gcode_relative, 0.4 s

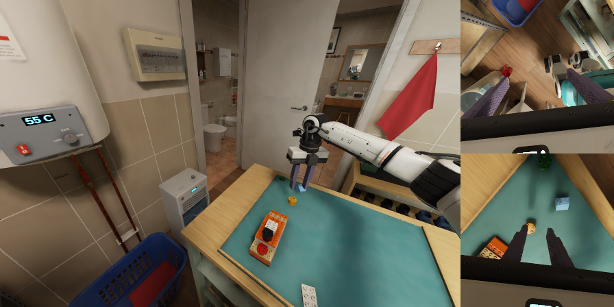R 520 -455 88, -1 1 -100, -29 -96 -1, 41. L 232 293 324, 0 0 -100, 0 -100 0, 128. Base. Head -20 29. Camera 156 -31 500, 83 -29 -48, -34 -94 0

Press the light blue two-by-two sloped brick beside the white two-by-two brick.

T1 G91 G1 X35.6 Y-62.1 Z-31.7 A0.0 B0.2 C12.3 S41.4
